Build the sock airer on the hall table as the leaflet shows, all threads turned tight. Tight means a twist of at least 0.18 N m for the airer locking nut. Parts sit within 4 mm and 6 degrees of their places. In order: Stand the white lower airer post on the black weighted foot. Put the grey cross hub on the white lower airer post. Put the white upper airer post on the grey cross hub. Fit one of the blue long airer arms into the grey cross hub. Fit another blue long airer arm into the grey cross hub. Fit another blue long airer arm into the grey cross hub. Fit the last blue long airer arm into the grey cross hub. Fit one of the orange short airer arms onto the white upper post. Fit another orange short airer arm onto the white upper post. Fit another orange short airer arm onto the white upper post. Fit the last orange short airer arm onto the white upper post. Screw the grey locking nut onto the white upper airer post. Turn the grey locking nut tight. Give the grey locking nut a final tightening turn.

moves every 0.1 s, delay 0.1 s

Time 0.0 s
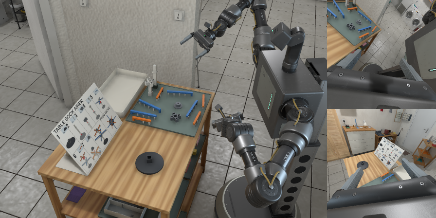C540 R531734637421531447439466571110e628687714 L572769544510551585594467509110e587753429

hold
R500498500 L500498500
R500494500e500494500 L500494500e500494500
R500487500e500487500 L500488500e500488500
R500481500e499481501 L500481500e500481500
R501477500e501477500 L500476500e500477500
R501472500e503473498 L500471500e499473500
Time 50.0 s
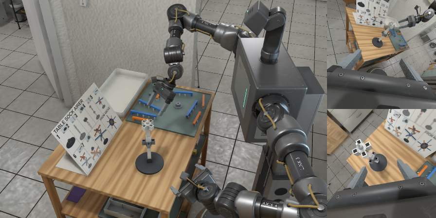C540 R486773564451581468445500584086e518690645 L518749442466552578576467555110e597690362

R479534544500517500500e515522519
R479534543500517500500
R478534542501517500500
R478534541501517500500
R478534540500516500500
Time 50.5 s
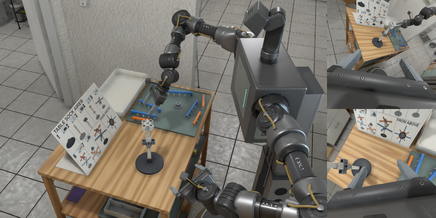C540 R475791586444581484473500596086e525702653 L518749442466552578576467555110e597690362

R479534542500516500500
R481534542500516500500
R482533542500516500500e502516499
R483533543500515500500e500514497
R485531543500515500500
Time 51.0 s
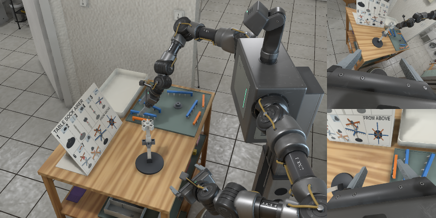C540 R465808607442582500501500600086e528712654 L518749442466552578576467555110e597690362

R489530542500515500500
R491528541500514500500
R494525540500513500500
R497518530500509500500
R499511519500506500500
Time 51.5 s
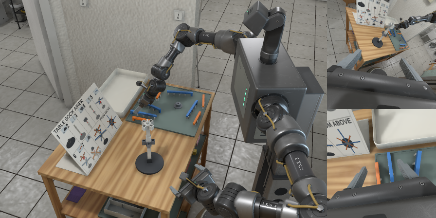C540 R459823628445582514525500597086e528720653 L518749442466552578576467555110e597690362

R500505508
hold
R500499500
hold
hold
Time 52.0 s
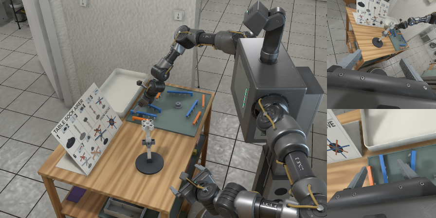C540 R459826633446582517530500595086e529722652 L518749442466552578576467555110e597690362

hold
R500500500500500500460
R500500500500500500460
R500500500500500500460
hold
R500500500500500500460
R500500500500500500473
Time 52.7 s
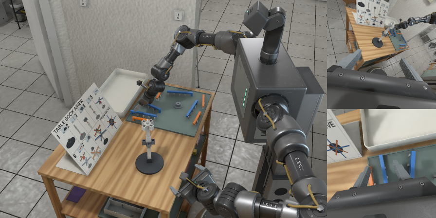C540 R459826633446582517530500595057e529722652 L518749442466552578576467555110e597690362

hold
hold
hold
R499503500
R497508501
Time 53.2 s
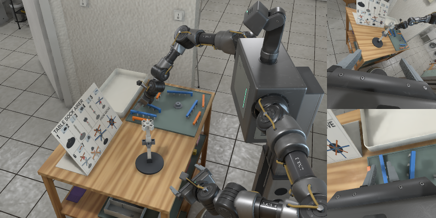C540 R459826633446582517530500595030e529722652 L518749442466552578576467555110e597690362

R494515502
R491521503
R491523503
R492521502
R494515502
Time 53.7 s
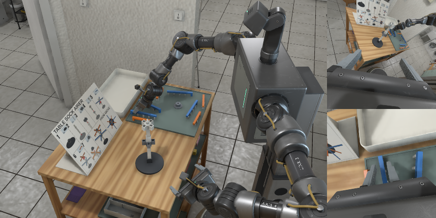C540 R455835635446582517530500595030e527727648 L518749442466552578576467555110e597690362

R496511501
R498505501
hold
hold
hold
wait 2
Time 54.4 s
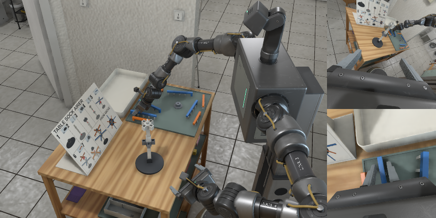C540 R454839635446582517530500595030e526732644 L518749442466552578576467555110e597690362

hold
hold
R501500501500500500470
hold
R500500500
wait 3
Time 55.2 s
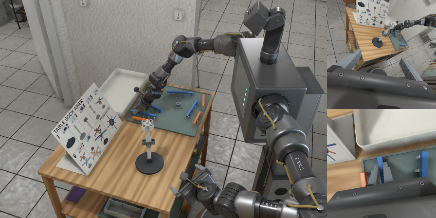C540 R454839635446582517530500595012e526732644 L518749442466552578576467555110e597690362

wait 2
R501494500
R501487499
R500475493e498481508
R500467484500499500500e496476508
R504464473500498500500
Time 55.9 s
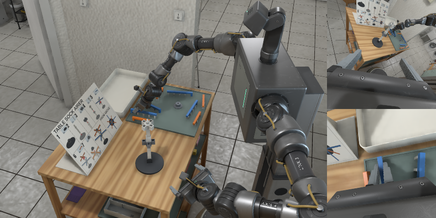C540 R454834634445582517530500595012e526728647 L518749442466552578576467555110e597690362

R509465463500497500500
R513469458500496500500
R517472456500495500500
R519476455500494500500
R520476454500494500500e489489491
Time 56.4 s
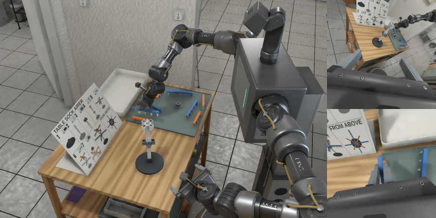C540 R459817616444582514525500597012e525718649 L518749442466552578576467555110e597690362

R521477454500493499500
R521477454500493499500
R522478454500493499500
R522477454500494500500
R522478454500494500500e476493467
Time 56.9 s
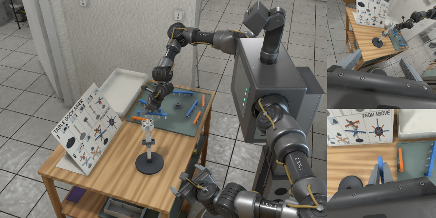C540 R471804591443582507512500599012e517713641 L518749442466552578576467555110e597690362

R522479453501493500500e471490459
R522480454501493500500e471489453
R523482454500493500500e471482445
R525483453500494500500e468470428
R526486456501494499500e473461416
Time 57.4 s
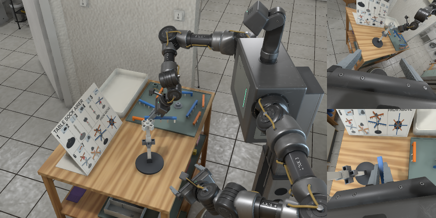C540 R481795571442582500501501600012e506709624 L518749442466552578576467555110e597690362

R526490459501494499500e480463415
R526496465501495499500e488472419
R521502477e496488440
R514506489500499500500e499501465
R507506497e500505486
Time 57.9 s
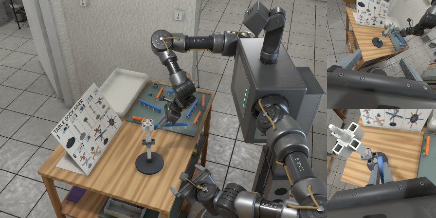C540 R494791552443582495492500600012e497694586 L518750442466551579576467555110e597690362

Re500501495 Le500500501
hold
hold
hold
hold
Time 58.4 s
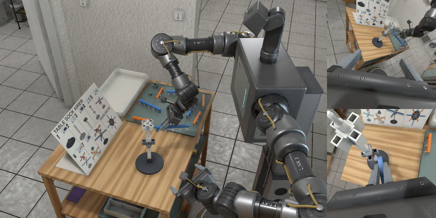C540 R495792551443582495492500600012e498695582 L518749442466552578576467555110e597691362

R498501496
R495502490
R491503481501500500500
R488504475
R490505478
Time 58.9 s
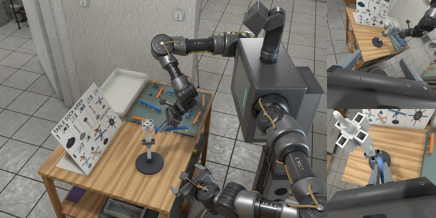C540 R493793547443582496492500600012e498696580 L518749442466552578576467555110e597690362

R493506485
R497506494
R499507499
R500507502
R500507501
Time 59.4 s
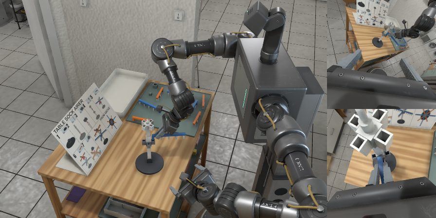C540 R490796541443582496492499600012e498699577 L518749442466552578576467555110e597690362

R500507500
R501507500
R501509500
R500509500
R500508501
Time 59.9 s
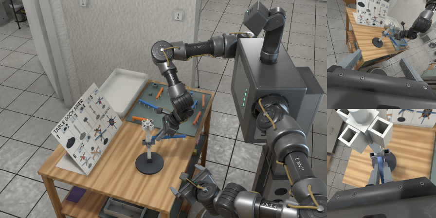C540 R490800541443582496492499600012e498703578 L518749442466552578576467555110e597690362

R500505501
hold
hold
R500501500
R500501500500500500526
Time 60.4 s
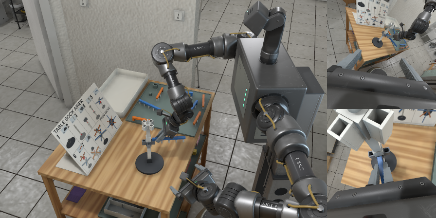C540 R490802541442582496492499600012e498705578 L518749442466552578576467555110e597690362

hold
hold
hold
hold
hold
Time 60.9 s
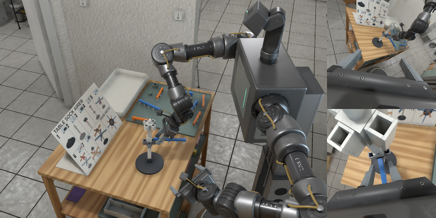C540 R490802541442582496492499600038e498705578 L518749442466552578576467555110e597690362

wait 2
R503495500
R504488502
R504477507500498499500e498476505
R502470515501495497500
R498470528501491494500
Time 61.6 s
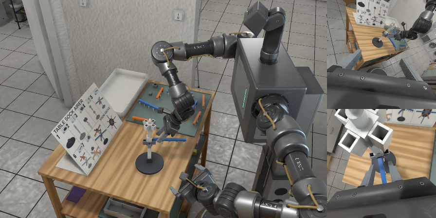C540 R492798542443582495491499600038e498701578 L518749442466552578576467555110e597690362

R497477539501488492500
R506490547501485491500
R518503550502483491500
R528513548502484491500
R532516544503485491500
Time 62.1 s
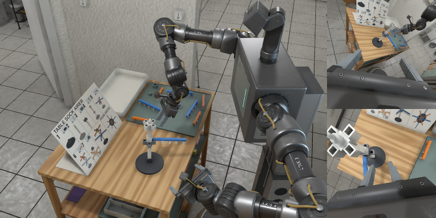C540 R494789561456589487470499595038e502692617 L518749442466552578576467555110e597690362

R534518542503485492500
R534520542504485492500e543526562
R533521543504486493500e545523553
R534522544504486493500
R534522542504487493500
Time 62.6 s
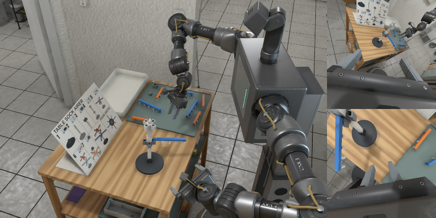C540 R510799582472595483447499585038e522704649 L518750442466552579576466555110e597691362

R533521541505487493500
R532521542505487494500e545512531
R530520544505487494500e546510529
R528520545505488495500e542505524
R527519546506488495500
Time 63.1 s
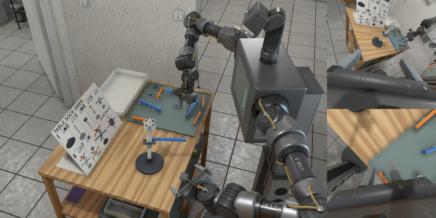C540 R526809603486598486429500570038e544709667 L518750442466552579576466555110e597691362

R525519547506488495500
R522518547505488496500e537501515
R521518548505489496500e535501513
R518516548505490497500
R515515546505491497500
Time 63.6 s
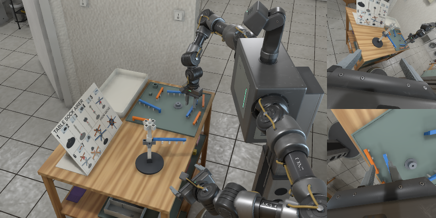C540 R538819627496600493416500554038e562710675 L518749442466552578576467555110e597690362

R512513542505492498500
R508509532503494498500
R504505521502497499500
R501502509
R501501503501499500500
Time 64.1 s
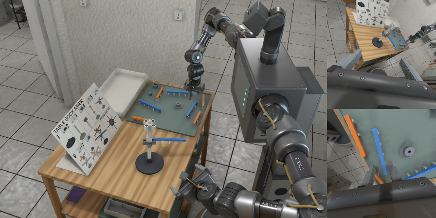C540 R544824646500600500410500544038e571709678 L518749442466552578576467555110e597691362

hold
R500500500
hold
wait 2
R499500499
hold
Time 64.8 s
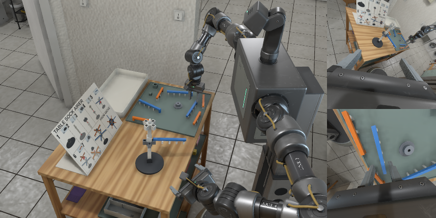C540 R544825646500600500410500543038e571709678 L518749442466552578576467555110e597691362

hold
hold
R500504500
R500509500
R500517499
R499523499500501500500
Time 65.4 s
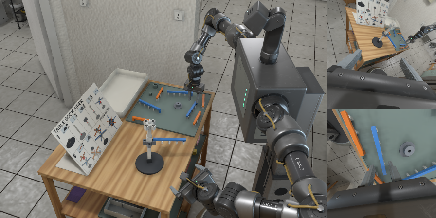C540 R543826646500600500410500543038e570710678 L518749442466552578576467555110e597691362

R500526499
R500523499
R500517499
R500512500
R500506500
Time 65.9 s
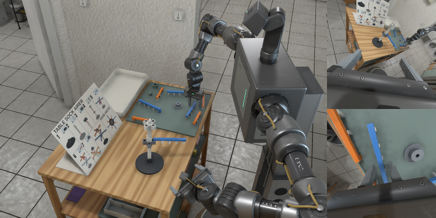C540 R543837646500600500410500544038e564716675 L518749442466552578576467555110e597691362

hold
hold
R500500500500500500462
hold
hold
hold
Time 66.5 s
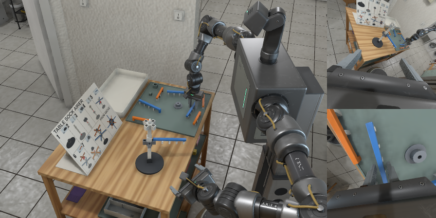C540 R543839645500600500410500544015e563717674 L518749442466552578576467555110e597691362

hold
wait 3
R500493500
R499486497
R495477486500502500500
R491473471500505500500
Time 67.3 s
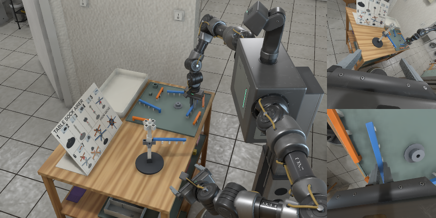C540 R543836645500600500410500544012e564715675 L518749442466552578576467555110e597691362

R485473459500507500500
R480477453500508500500
R474479452500509500500
R468479454500509500500
R464479457500509499500
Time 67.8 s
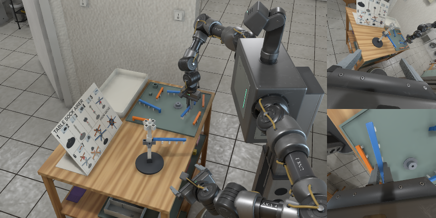C540 R535824626500600500416500554012e554715671 L518749442466552578576467555110e597691362

R461479460500509499500
R460479461500509500500
R459480462500509500500
R458480461500509500500
R458481463500509500500
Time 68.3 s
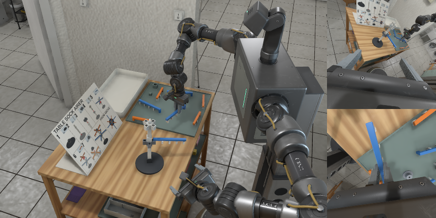C540 R516814606500600500426500567012e531714657 L518749442466552578576467555110e597691362

R458480463500509500500e464489462
R457480464500508500500e467485463
R457480464500508501500
R457481464500508501500
R457481464500509500500
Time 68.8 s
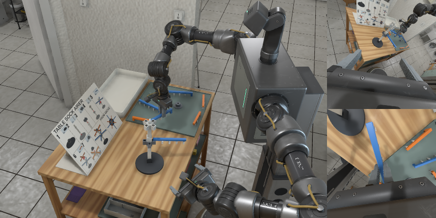C540 R495804587500600500436500577012e514708638 L518749442466552578576467555110e597691362

R457480465500509500500e474480454
R457481465500509501500e478480455
R457480464500508501500e481481453
R459482463500509500500e483483449
R459481462500510501500e486482446
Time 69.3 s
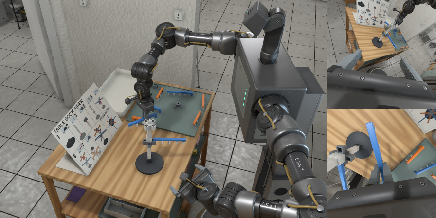C540 R471793567501600500450500587012e501699611 L518749442466552578576467555110e597690362

R461483460500510501500
R464483459500510501500
R467485456500512500500
R472487454501513501500
R484491450500514501500
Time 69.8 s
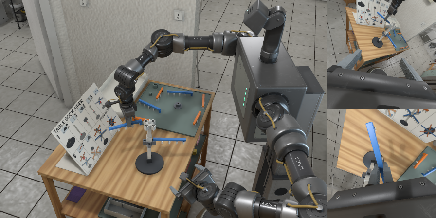C540 R454786549501600500466500594012e497696586 L518750442466552578576467555110e596690362

R497497448500514501500e510505441
R514504457500513501500e507503467
R526509467500511501500e501503492 Le501500501
R527510481500508500500
R520510492
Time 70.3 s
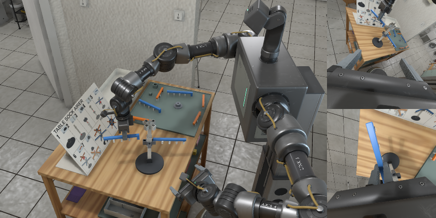C540 R455785526499600500488500599012e500697564 L518749441466551579576467555110e596689362

R509502497499502500500
hold
R501500499500500499500
hold
hold
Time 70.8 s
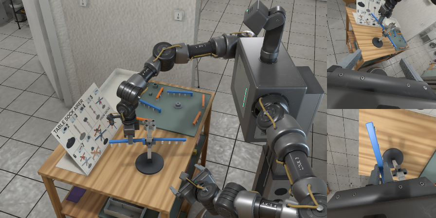C540 R460787523500600500492500600012e500699566 L518749442466552578576467555110e597690362

hold
hold
hold
R500500501
hold
R500500501
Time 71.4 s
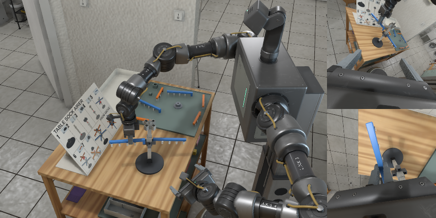C540 R460787523500600500492500600012e500699565 L518749442466552578576467555110e597690362

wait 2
R500500506500500501500
R501501512
R501502522499500502500
R500504529499500502500e496497536
R500509531499500502500e496500535
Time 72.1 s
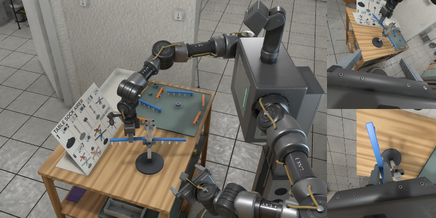C540 R461788528499600500491500600012e499699572 L518750442466552579576466555110e597690362

R500513526500500502500
R500514516
R500513507500499501500
R499510501
R499508500
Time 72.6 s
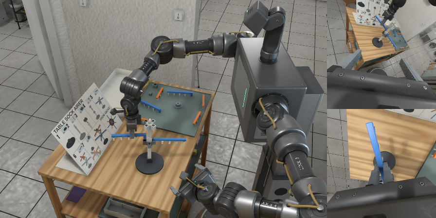C540 R460794539496600499491500600012e498701583 L518749442466552578576467555110e597691362

R500507500
R500506501
R500507501
R500507500
R500509500
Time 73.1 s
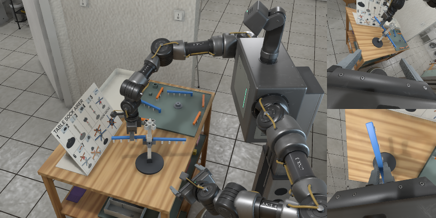C540 R460797539496600499491500600012e498703583 L518749442466552578576467555110e597691362

R499509500
R499508500
R500506500
hold
hold
